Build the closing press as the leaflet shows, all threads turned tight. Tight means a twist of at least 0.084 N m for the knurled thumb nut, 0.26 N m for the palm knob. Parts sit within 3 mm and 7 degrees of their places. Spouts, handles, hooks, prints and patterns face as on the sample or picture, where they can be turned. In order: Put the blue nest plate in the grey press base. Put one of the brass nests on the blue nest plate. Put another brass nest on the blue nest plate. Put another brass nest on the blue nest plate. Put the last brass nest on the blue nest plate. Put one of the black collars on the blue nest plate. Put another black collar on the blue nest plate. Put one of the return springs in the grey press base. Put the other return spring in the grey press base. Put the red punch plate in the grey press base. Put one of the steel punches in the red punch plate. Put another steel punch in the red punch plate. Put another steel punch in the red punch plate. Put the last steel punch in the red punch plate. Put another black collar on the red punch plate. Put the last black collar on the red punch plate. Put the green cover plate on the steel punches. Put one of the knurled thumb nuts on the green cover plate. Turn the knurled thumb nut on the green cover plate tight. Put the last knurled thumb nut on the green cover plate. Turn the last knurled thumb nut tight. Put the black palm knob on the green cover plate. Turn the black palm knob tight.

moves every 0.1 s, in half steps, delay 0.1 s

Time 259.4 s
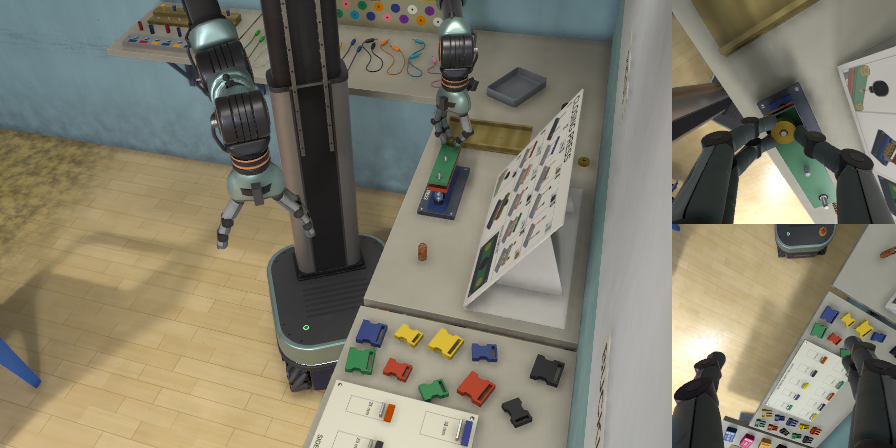C543 R453694458500600500598500519126t500425646i512574647m488574647e434658532 L549745587500600500561500421016t500519644i512485646m488487646e551665663

L501498498500524500500
hold
hold
L501496498498542499500
L501496498498576499500
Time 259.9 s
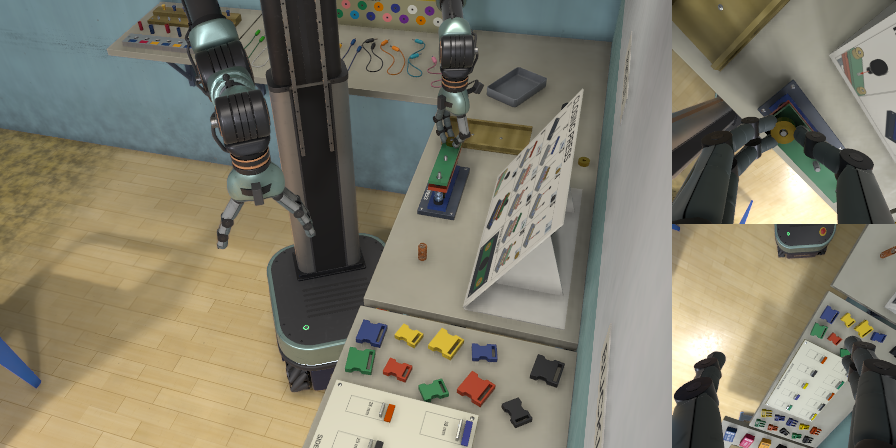C543 R453694458500600500598500519126t500425646i512574647m488574647e434658532 L549745587499600501547501411016t500519644i512484646m488487646e551665663

L501498498498562499500
hold
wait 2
L503496499t500491497i500509497m500508497
L503494499t500501500i500501500m500501500
L503492499t500501500i500499500m500499500
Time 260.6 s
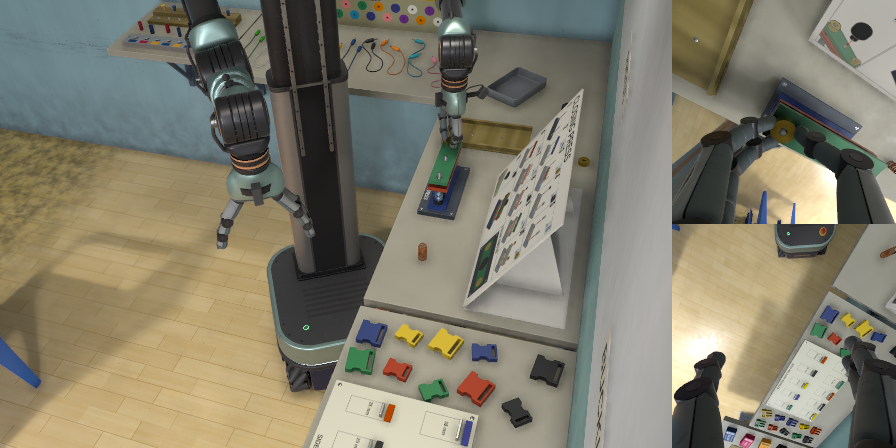C543 R453694458500600500598500519126t500425646i512574647m488574647e434658532 L549745587500600500515500401017t500519644i512483646m488487646e551665663

L503490499500496500500t500502500i500498500m500497500
L504492500500476500500t500503499i500497499m500496499
L504492500498452499500t500508500i500492499m500488499
L503492504498426499500t500511501i500486499m500483499
L500492504500408500500t500508501i500489500m500482499
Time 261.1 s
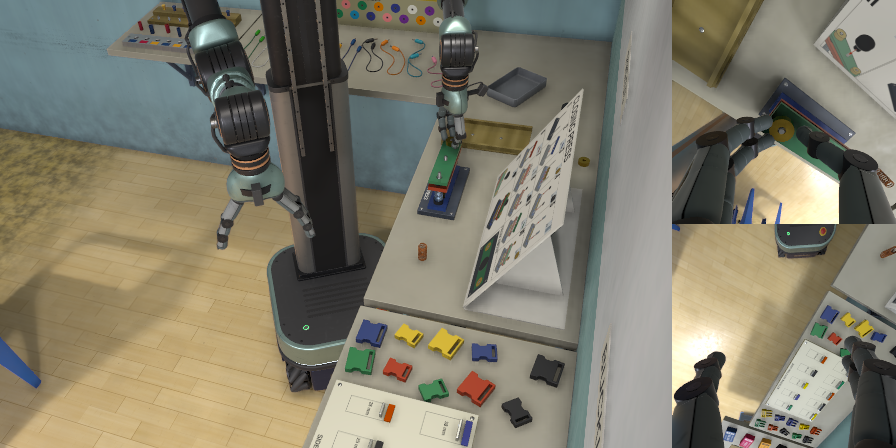C543 R453694458500600500598500519126t500425646i512574647m488574647e434658532 L549744586500600500531500405026t500523644i512479646m488481647e552664663

L498494503500398500500t500505501i500494500m500491500
L497494501500398500500m500498500
L497494501500398500500
L498496503500404500500t500501500m500502500
L498496503500438500500
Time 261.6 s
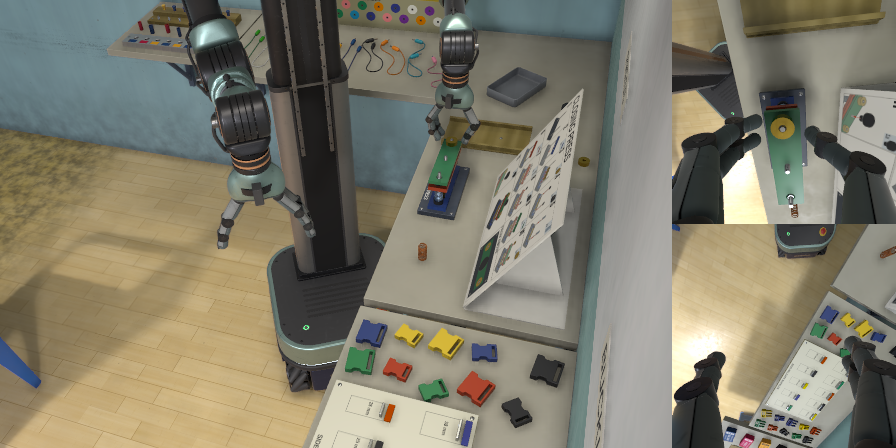C543 R454694458500600500598500519126t500425646i512574647m488574647e434658532 L550743587500600500593500462047t500532646i512469646m488467646e553664664

L499498502500476500500
hold
hold
L501486503500494500500
L504476505500484500500
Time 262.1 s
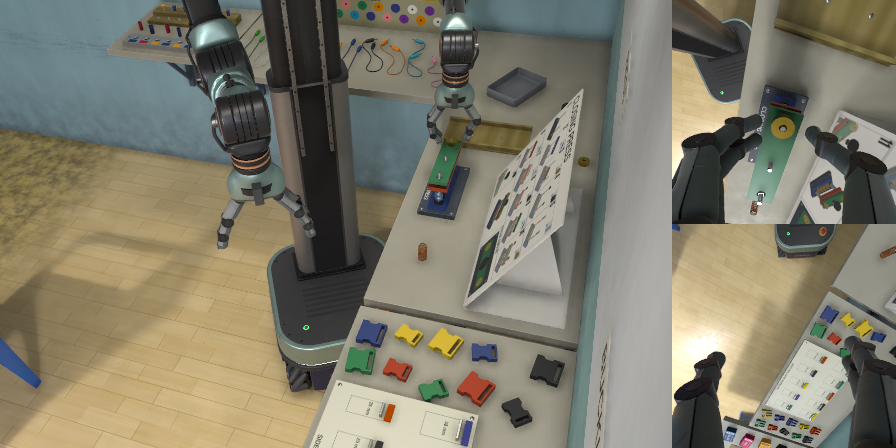C543 R454694458500600500598500519126t500425646i512574647m488574647e434658532 L550743587500600500599500489047t500532646i512469646m488468646e553663664

L515474510500474500500
L526478515498466499500
L536488518498464499500
L540498518497462501500
L540506518497462501500
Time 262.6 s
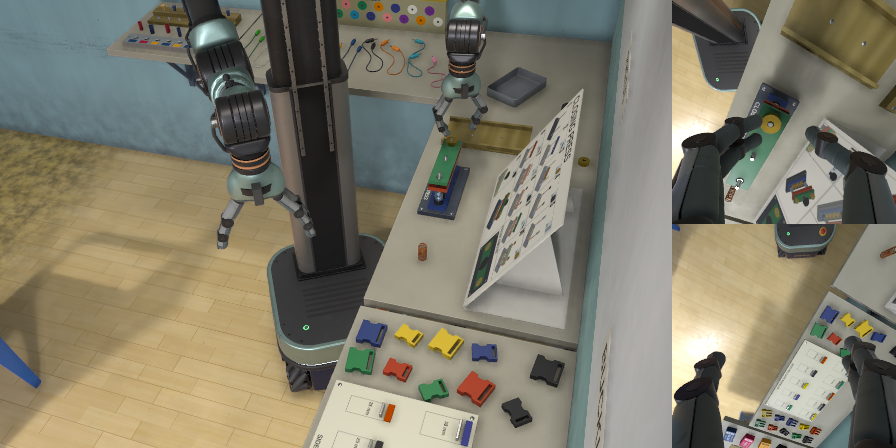C543 R454694458500600500598500519126t500425646i512574647m488574647e434658532 L555738589500600499599500513047t500532646i512469646m488468646e570653663

L540508515498462499500
L540512515498462499500
L540512515498462499500
L540514515498462499500
L539514512498462499500
